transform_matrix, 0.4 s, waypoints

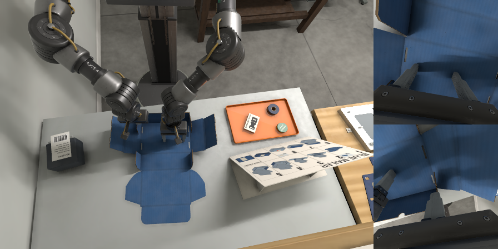R 539 -69 91, -15 0 -99, -2 -100 1, 0. L 598 87 16, 22 0 -98, -1 -100 0, 80. Base. Camera 861 101 910, -35 5 -94, 2 100 4
right matrix: 0.988 -0.020 -0.153 0.539 -0.020 -1.000 -0.002 -0.069 -0.153 0.006 -0.988 0.091; gripper: 0.000
left matrix: 0.976 -0.006 0.216 0.598 -0.006 -1.000 -0.002 0.087 0.216 0.000 -0.976 0.016; gripper: 0.080
base: 0.000 0.000 0.000

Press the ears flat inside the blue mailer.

right matrix: 0.998 -0.012 0.057 0.526 -0.012 -1.000 -0.002 -0.066 0.057 0.002 -0.998 0.126
left matrix: 0.977 -0.012 0.211 0.598 -0.012 -1.000 -0.004 0.089 0.211 0.001 -0.978 0.005
